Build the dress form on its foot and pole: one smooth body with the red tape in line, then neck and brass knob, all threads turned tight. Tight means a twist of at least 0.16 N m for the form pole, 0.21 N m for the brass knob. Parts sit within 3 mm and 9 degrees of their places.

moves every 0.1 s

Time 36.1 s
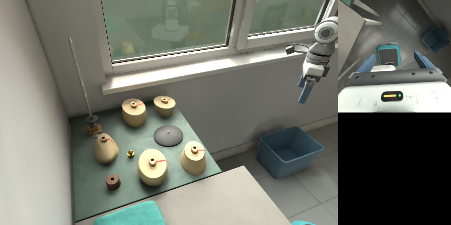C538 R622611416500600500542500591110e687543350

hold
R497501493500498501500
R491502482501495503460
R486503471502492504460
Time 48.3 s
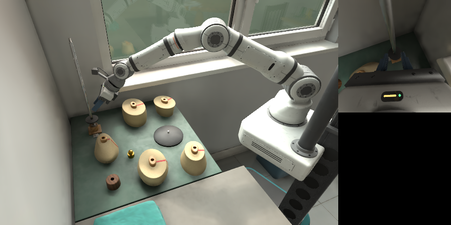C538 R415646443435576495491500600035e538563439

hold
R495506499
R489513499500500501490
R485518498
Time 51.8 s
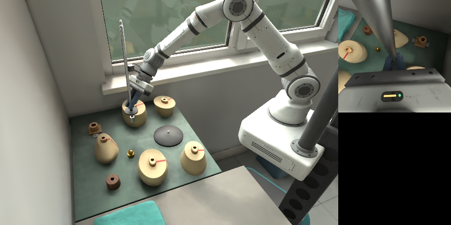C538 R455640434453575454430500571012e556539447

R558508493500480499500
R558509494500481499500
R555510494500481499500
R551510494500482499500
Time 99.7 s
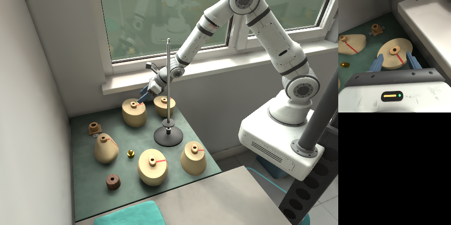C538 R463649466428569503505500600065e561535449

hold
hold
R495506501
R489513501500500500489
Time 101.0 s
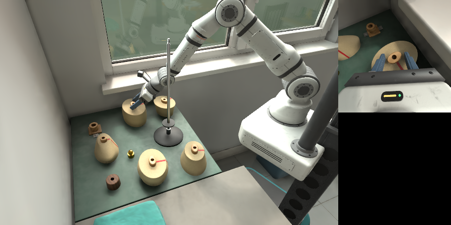C538 R453659467428569504506500600054e551545450

R500500500500500500460
R500500500500500500460
R501499500500500500460
R501499500500500500460
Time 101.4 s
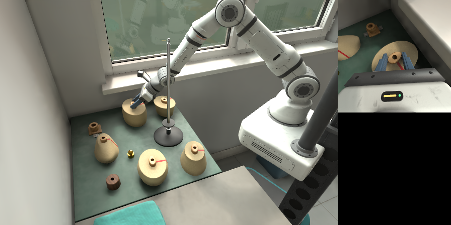C538 R453659467428569504506500600040e551545450

R500500500500500500490
R500500500500500500490
R500500500500500500490
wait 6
R503492494500499500500
R507483489
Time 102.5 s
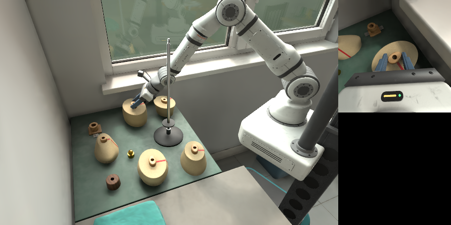C538 R454658465428570504505500600040e552544450

R511472484500497500500
R514466482500495500500
R515460483500494500500
R515457485500494500500
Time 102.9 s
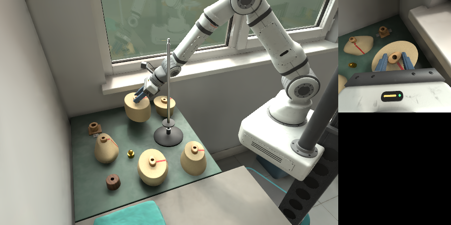C538 R460643458428570499498500600040e561534446

R513455490500494501500
R510454495499494501500
R508453499499495500500
R508451501500496500500
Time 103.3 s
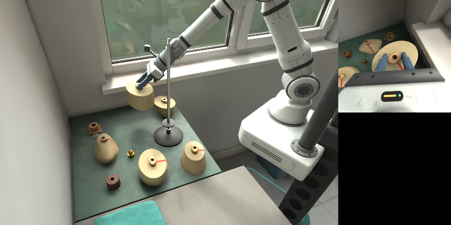C538 R464623456429570492490500599040e574524444

R507449502501497500500
R506447502500498500500
R505446501
R504445500500501500500
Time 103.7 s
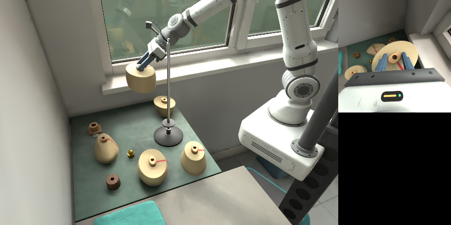C538 R466601456429570491488500599040e587517442

R504444498500502500500
R504444496500503501500
R504444494500504501500
R503444492500505500500
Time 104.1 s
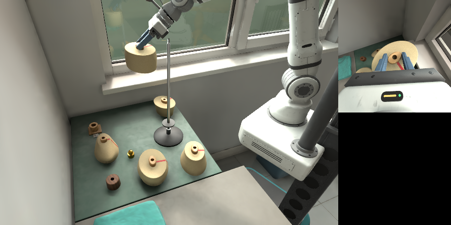C538 R468577455428570495492500600040e597513439

R504445491500505500500
R506446490500506501500
R509446488500507501500
R512448486500508500500
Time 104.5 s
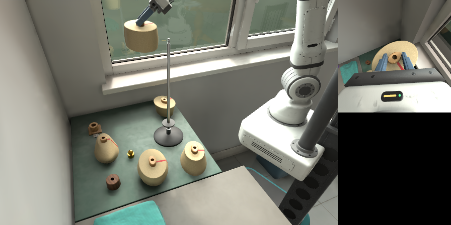C538 R470556451428569501501500600040e605510436

R517453483500509500500
R523459480500509501500
R530469477499509501500
R535479475499509500500
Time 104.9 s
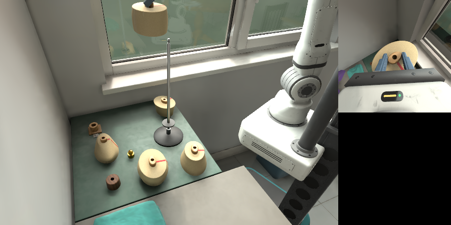C538 R482538441429569512516500599040e614508433

R535492477500509500500
R532501480500508500500
R525506486500506500500
R517508491500504500500
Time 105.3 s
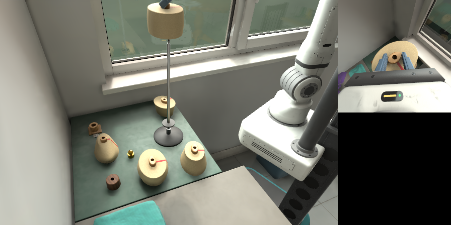C538 R494538433430569520526499596040e626508432

R509507495500503499500
R504504497
hold
hold
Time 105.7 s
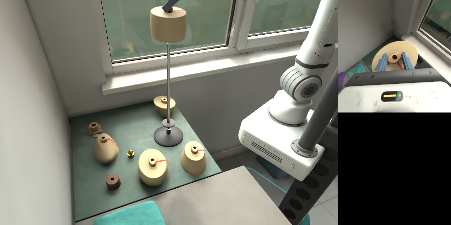C538 R496540432431570521528499596040e628508432

hold
R501506500500500501500
R501515500
R501522499
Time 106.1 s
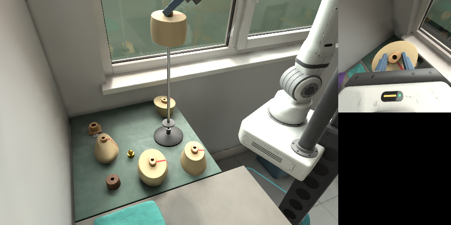C538 R496544432431569521528499596040e629508432

R500526499
R500532500
R501538500499499500500
R500544500
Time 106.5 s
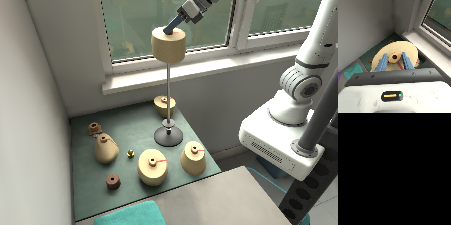C538 R496559432430569520528500596040e629508432

R500547500500498500500
R500550500
R500552499500498500500
R500553499
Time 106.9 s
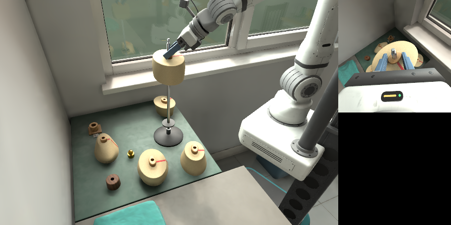C538 R496582432430569518525500597040e624508432

R500551499500498500500
R500549499
R500546500500499499500
R499543500500499499500
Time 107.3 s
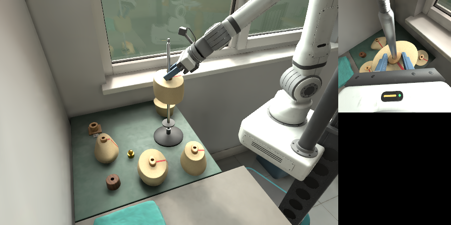C538 R496602432430569517523499597040e615508431

R500540499500498500500
R500538499
R499537499
R499538499500499500500
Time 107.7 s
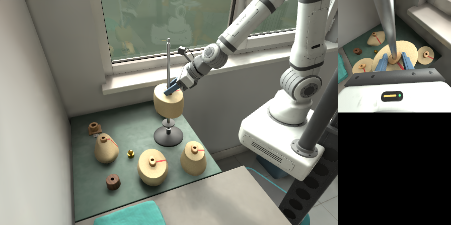C538 R496619432429569516522499598040e603511429

R500538499499498500500
R499535499
R499531499499499500490
R499525499500499500490
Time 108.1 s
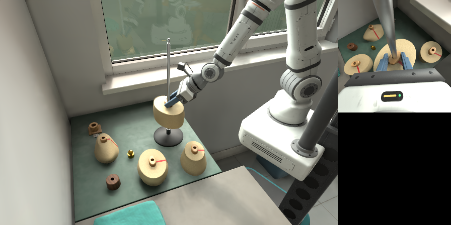C538 R496634432429569514520500598036e590515428

R498517499500500500490
R499510499500500501490
R499505499
R499502499
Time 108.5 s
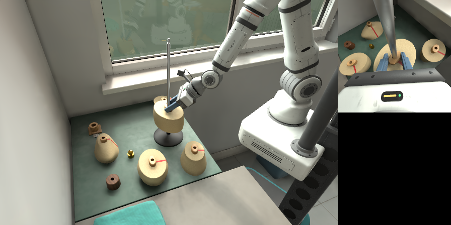C538 R496638432429569514520500598035e585517428

hold
hold
R498500499500500500516
hold
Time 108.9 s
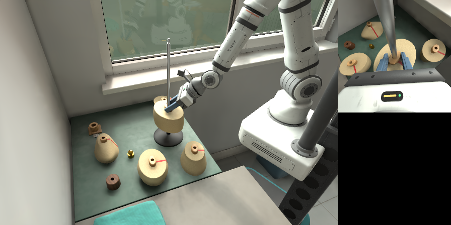C538 R496638432429569514520500598036e585517428

hold
hold
hold
hold
R503496500
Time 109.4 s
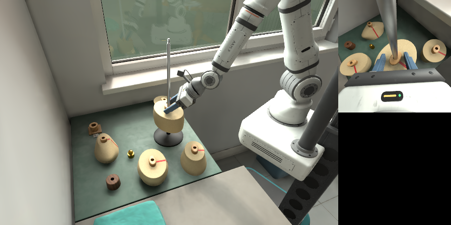C538 R496638431429569514520500598051e584517428

R510491499
R515485497500501500500
R517483494500504501500
R517486491500507502500
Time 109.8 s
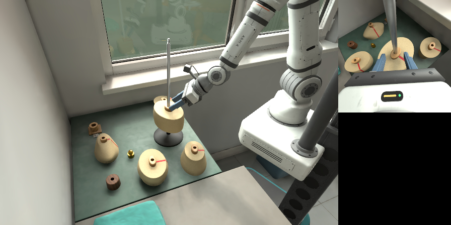C538 R502632430429568517523500597051e592514427

R517489487500510502500
R516494484501513502500
R514500480501516501500
R513505478500518501500
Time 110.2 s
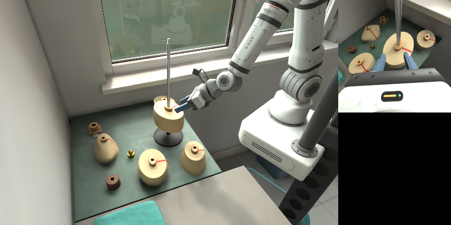C538 R508630422432566532543500590051e596513422

R513508477500519501500
R512509477500519500500
R510511477500519500500
R509513477500519500500
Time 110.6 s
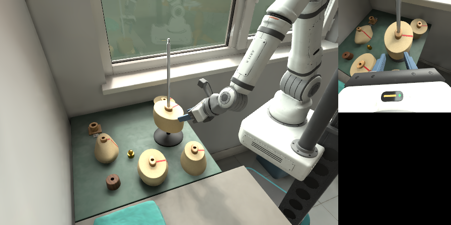C538 R513635412443565550566500575051e591517410

R509514478499518499500
R508514478499518499500
R508514479499519499500
R508514478499519499500
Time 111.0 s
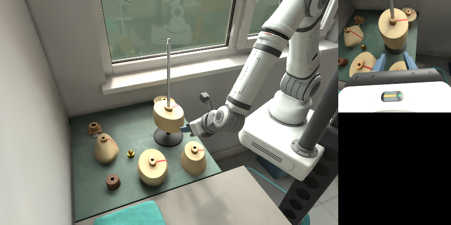C538 R517641402460567563585500553051e583524399

R507514478499518500500
R507513479499518500500
R508513479499518499500
R508513479498518499500
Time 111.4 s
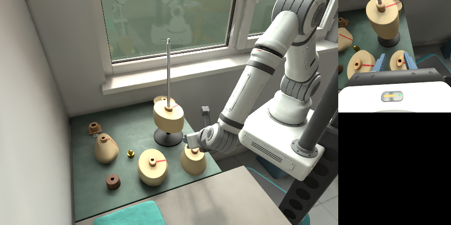C538 R520646393479568571596500529051e577532389

R507512480498518500500
R506510483499516500500
R505507487499514500500
R503505491499511500500
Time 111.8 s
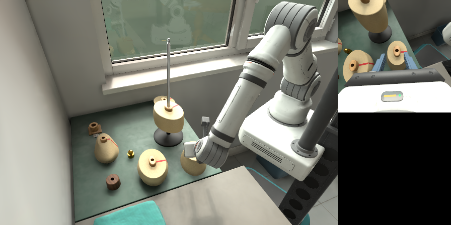C538 R522650386495569572600501506051e572539384

R502503494499507500500
R501502497499504500500
hold
hold
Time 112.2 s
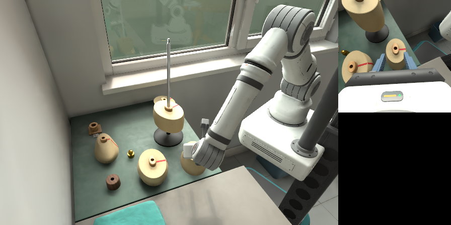C538 R523651385499570572600501501051e571541383

hold
hold
R501504505
R501508511501500499490
R501511515
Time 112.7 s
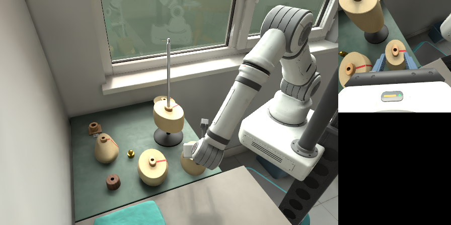C538 R523653387499569572600500501051e570541384

R501513515
R501514516
R501513515
R501511512
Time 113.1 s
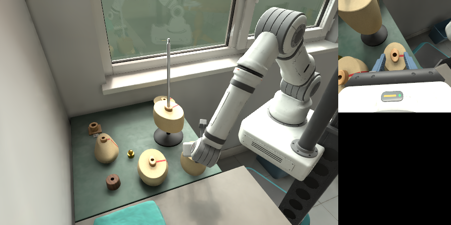C538 R524659394500569572600500501051e567543385

R500508509
R499505506
R500503503
hold
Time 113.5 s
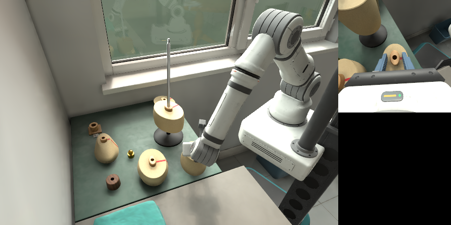C538 R524661397500569572600500501041e566544385

hold
R500500501500499499460
hold
R500500500500500500500
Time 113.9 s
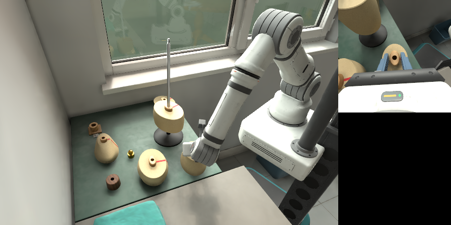C538 R524661397500569572600499502029e566544386

hold
hold
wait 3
R500489500
R500477500
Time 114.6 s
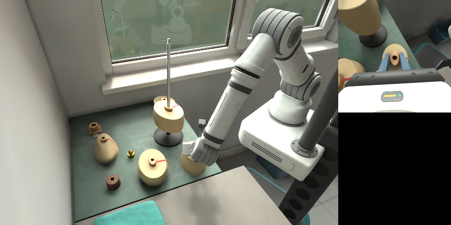C538 R524660397500569572600499501028e567543386

R501466502500499501500
R501458503
R501451503500498500500
R502447504500498500500
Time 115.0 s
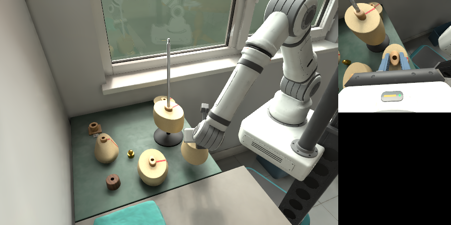C538 R524645397498569572600500503027e575532392

R502445506501498500500
R501444507501498500500
R500444508500497500500
R499444509500497500500
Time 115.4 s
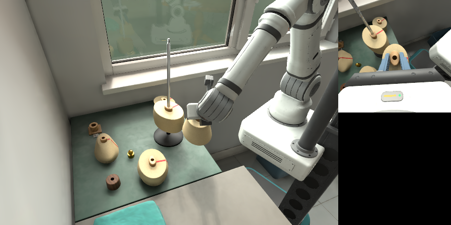C538 R524619400495569572600500507027e587521402

R498444510501497500500
R497445510501497500500
R496445511501497500500
R496445511500497500500
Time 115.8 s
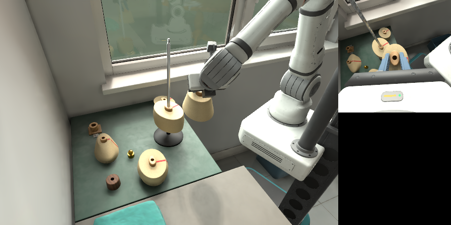C538 R523595405492569572599500512027e597515411

R496445511500497500500
R496445511501497500500
R495445512501497500500
R494446512501497500500
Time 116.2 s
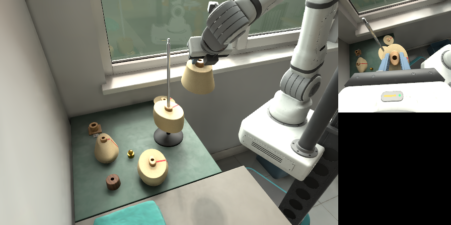C538 R522574409489569571599499516027e605511417

R493446513500496501500
R490448515500496501500
R485451518501496500500
R479457521501495500500
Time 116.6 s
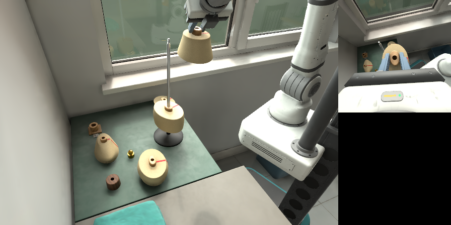C538 R518551415485569570598500521027e607510421

R473467525501494500500
R470477528501494500500
R469490527501494500500
R470500524500494501500
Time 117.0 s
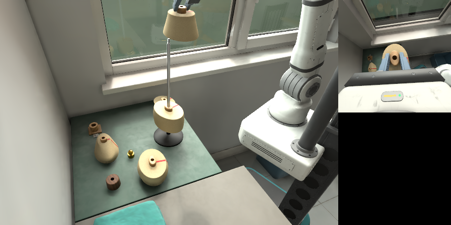C538 R505539427479569569595499530027e603511422

R477506518500495501500
R484509512500496500500
R492508506
R497504502501499500500
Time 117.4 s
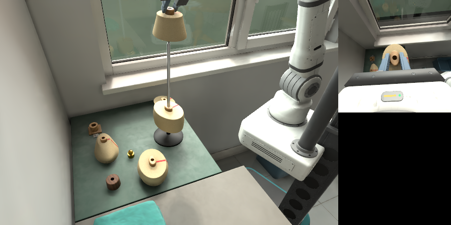C538 R497542433475569568593499536027e600512423

hold
R500500500500499500500
hold
hold
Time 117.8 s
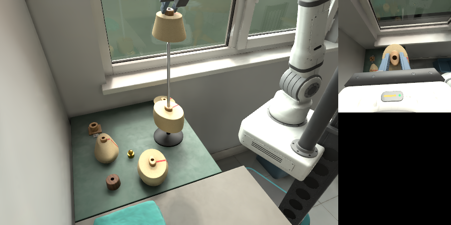C538 R497542434474569568593499537027e600512423

R500496499500498500500
R500493499500496500500
R501494500500495500500
R500499500500495500500
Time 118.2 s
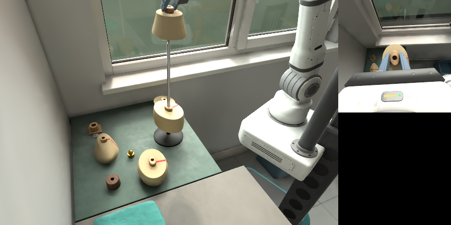C538 R497540433471569566591499541027e602511424

R499503500500495500500
R499506500500496500500
R500505500
R500503500500499500500
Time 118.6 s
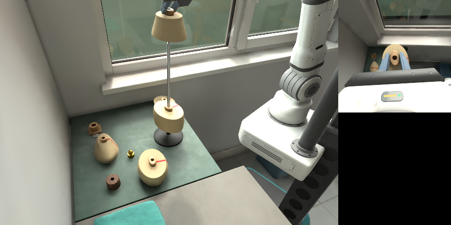C538 R497542433467569565589499546027e604511424

hold
hold
hold
R500507500
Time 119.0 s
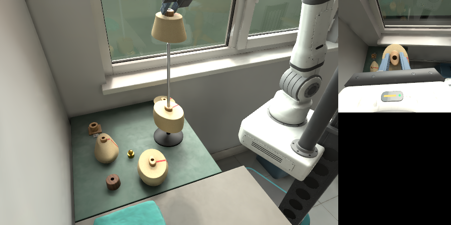C538 R497543433467569564589499547027e604511424

R500516500499499500500
R500524500
R501528500500500500500
R500535500
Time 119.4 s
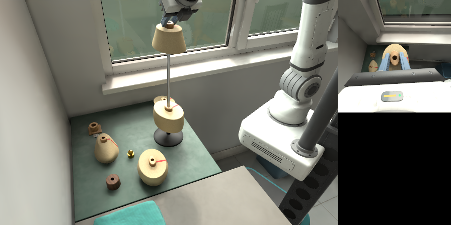C538 R497552434466569564588499547027e605510425

R500541499
R500547500
R500550500
R500553500
